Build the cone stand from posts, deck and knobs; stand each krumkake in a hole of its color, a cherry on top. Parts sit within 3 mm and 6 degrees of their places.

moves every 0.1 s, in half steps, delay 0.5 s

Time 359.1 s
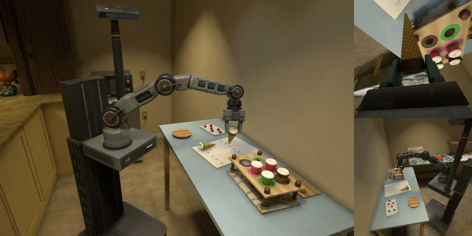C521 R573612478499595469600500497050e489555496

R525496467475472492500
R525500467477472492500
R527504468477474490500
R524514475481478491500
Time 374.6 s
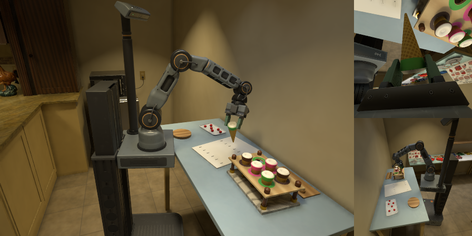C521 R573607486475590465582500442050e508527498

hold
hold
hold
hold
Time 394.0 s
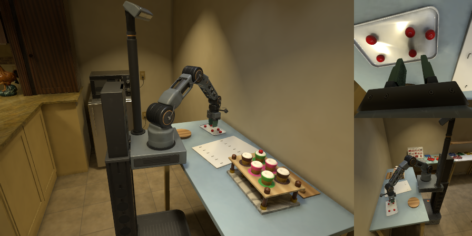C521 R569656597500600500548500412035e525553547

R502522498
R505542497500500500497
R502542498
R500530500
R498516500
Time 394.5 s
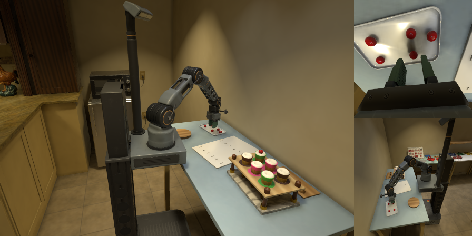C521 R569656597500600500548500412035e525553547

hold
hold
R500500500500500500497
hold
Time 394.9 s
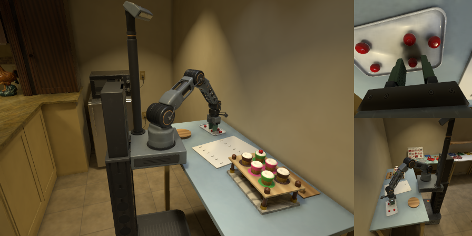C521 R569664597500600500548500412033e527557549

R500500498500500500497
hold
R500500500500500500497
hold
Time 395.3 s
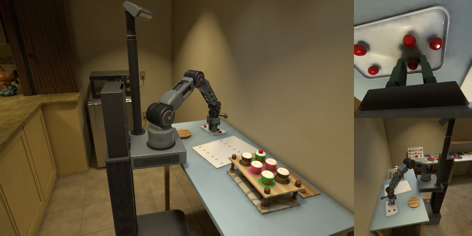C521 R569665597500600500548500412029e528558550

R500500500500500500497
hold
R500500500500500500497
hold
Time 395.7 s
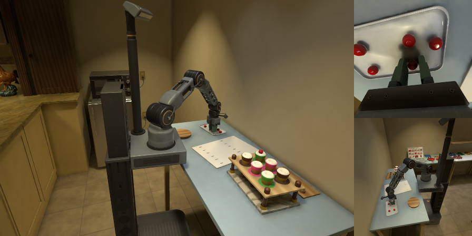C521 R569665597500600500548500412023e528558550

R500500500500500500497
hold
R500500500502500500497
hold
hold
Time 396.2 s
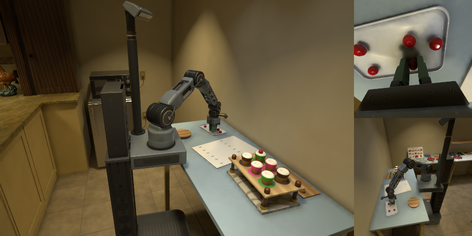C521 R569665597500600500548500412020e528558550

R501474496
R502448490
R505430468500506498500
R507426444498510500500
R510430425500514500500
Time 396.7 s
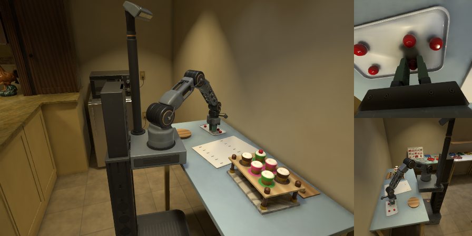C521 R569665597500600501548501412019e528558549

R511442413500516500500
R512452407498518502500
R513458403498518502500
R513462401500518500500
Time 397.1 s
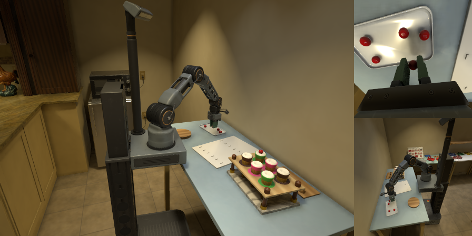C521 R570654592500600501545501411019e526551545

R514466399500518500500
R514470397498518500500
R514474397498520500500
R514476397500520500500
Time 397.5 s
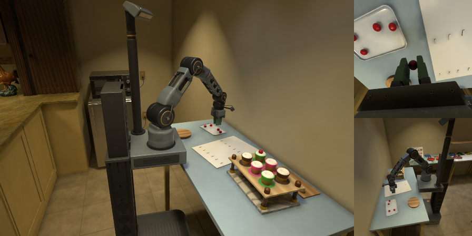C521 R573641573500600500534500406019e522538533

R514476395500520500500
R514478395498520500500
R514480395498518502500
R514484395498518502500
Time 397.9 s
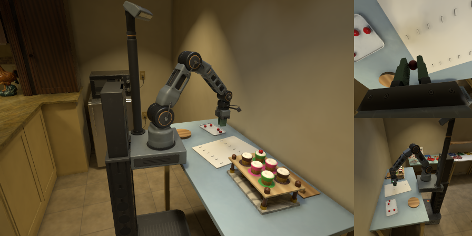C521 R575634550500600501521500402019e519530520

R516486393498520500500
R514486393500520500500
R514488393500520500500
R514490393498520500500
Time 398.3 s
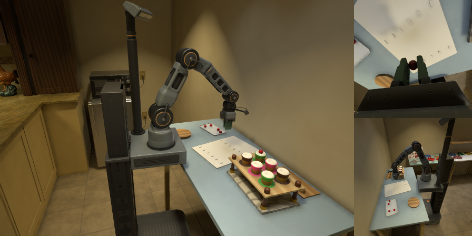C521 R578629528501600501506501400019e515526509

R514492393498520500500
R516496393498520500500
R516500393498518500500
R514506397500518500500
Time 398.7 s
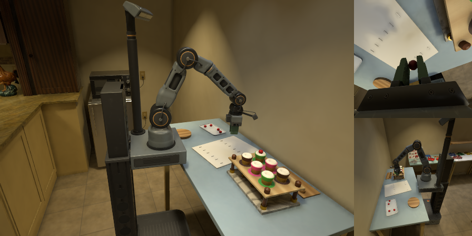C521 R582625504500600501491501400019e514524501

R513510405500518500500
R511518429498514500500
R507522457498508500500
R503514480
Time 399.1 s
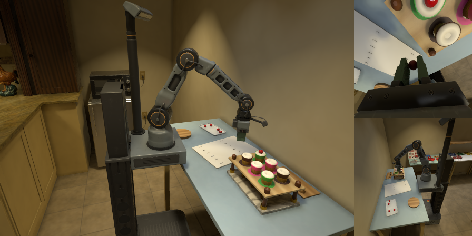C521 R585624481500600501476501403019e515525493

R501506494
hold
hold
R502508502
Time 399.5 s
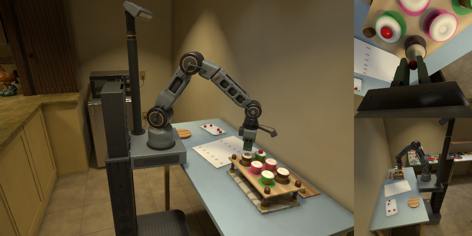C521 R587627463501600501465501406019e520529486

R502518502500502502500
R502522502
R502518500502500500500
hold
